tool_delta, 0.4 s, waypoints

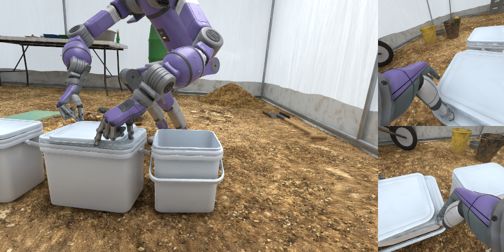R -410 219 858, 49 87 -11, -63 26 -73, 0, tips 14 37 125, 18 48 124, 7 44 74, -10 40 66. L -210 220 657, -22 94 26, 74 -1 68, 64, tips 15 7 124, 15 -99 125, 7 -44 75, -10 -40 66. Camera 469, 1 25 97, 100 -5 0

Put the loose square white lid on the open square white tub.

R505499501500500500500t500507498i500502500m500500498r500500498 L502501500501500500484t500487502i500513502m500500497r500500497
